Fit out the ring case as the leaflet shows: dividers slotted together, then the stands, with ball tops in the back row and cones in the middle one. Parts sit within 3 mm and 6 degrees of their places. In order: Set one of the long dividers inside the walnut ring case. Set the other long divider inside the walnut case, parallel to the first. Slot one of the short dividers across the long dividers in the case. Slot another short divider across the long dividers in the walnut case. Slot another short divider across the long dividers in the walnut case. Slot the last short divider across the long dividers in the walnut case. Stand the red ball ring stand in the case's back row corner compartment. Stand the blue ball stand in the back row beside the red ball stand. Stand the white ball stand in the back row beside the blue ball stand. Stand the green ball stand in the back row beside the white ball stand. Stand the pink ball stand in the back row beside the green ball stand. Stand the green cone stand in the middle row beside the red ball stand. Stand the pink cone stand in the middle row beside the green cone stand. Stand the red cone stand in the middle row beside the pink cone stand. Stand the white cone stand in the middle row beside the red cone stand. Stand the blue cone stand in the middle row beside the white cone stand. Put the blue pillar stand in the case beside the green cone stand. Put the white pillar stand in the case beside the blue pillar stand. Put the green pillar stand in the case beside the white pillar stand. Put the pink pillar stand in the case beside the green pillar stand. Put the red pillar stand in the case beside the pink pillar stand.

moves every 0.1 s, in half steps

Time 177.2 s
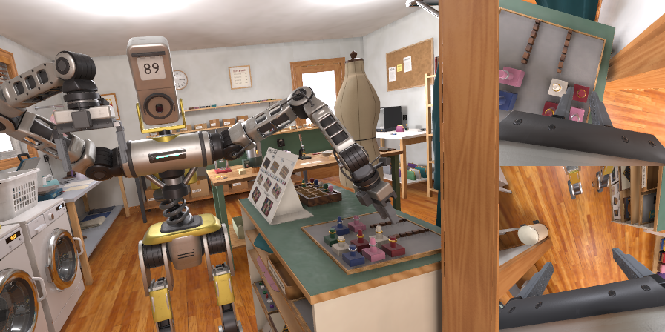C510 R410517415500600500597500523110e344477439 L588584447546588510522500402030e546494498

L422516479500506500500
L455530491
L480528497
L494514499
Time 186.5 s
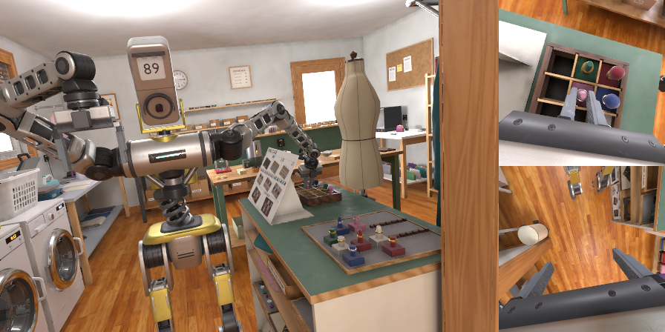C510 R410517415500600500597500523110e344478439 L564600619489589544597501524030e527500569

L500502500500500498500
hold
L500494500
L500478500
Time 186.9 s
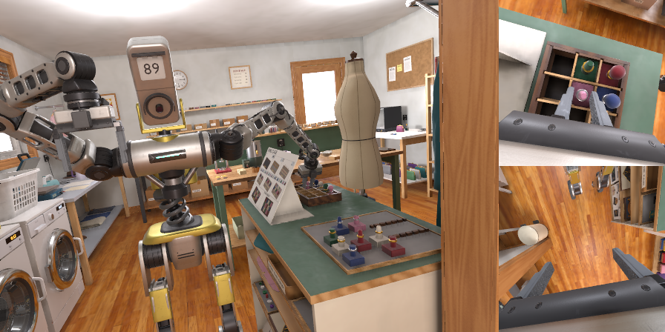C510 R410517415500600500597500523110e344478439 L564600619490589544597500524030e526499569

L500458498
L503440480
L506432461498502500500
L509450433496504499500e490446472
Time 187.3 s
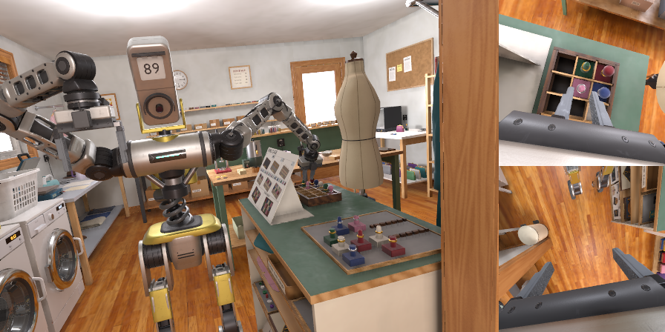C510 R410517415500600500597500523110e344478439 L565587615490589544597500523030e524489566

L513476409496506499500e499458467
L516494397494508499500e505468468
L517500395490508498500
L514502397490510498500
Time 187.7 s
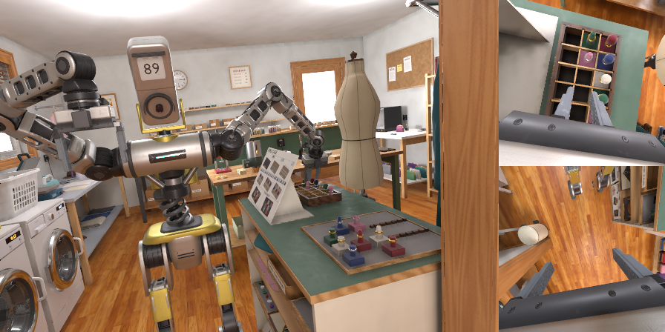C510 R410517415500600500597500523110e344478439 L568584593493591540598500518030e524481558

L514502397490512500500
L515502395490512500500e505488481
L515502395488510498500
L514502397488510498500
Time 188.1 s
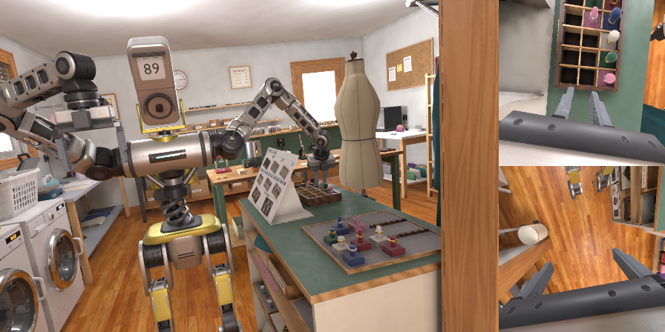C510 R410517415500600500597500523110e344478439 L571584570497594533600500509030e526478553

L514502397490512500500
L514502397490512500500e515502482
L514500397490510500500e514504486
L514500397490510500500e519508485
